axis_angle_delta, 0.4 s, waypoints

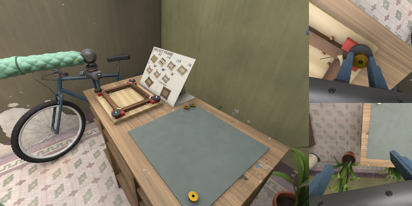R 677 -417 482, 0 0 -100, 0 100 0, 110. L 722 546 72, 0 0 -100, -8 100 0, 27. Base. Camera 284 -330 519, 64 55 -54, 64 -77 -3

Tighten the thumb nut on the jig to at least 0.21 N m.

right position: 0.0 0.1 0.1
left position: 0.0 -0.1 0.1; rotation: 0.00 0.00 1.00 15.3; gripper: 3.8
base: 0.0 0.0 0.0
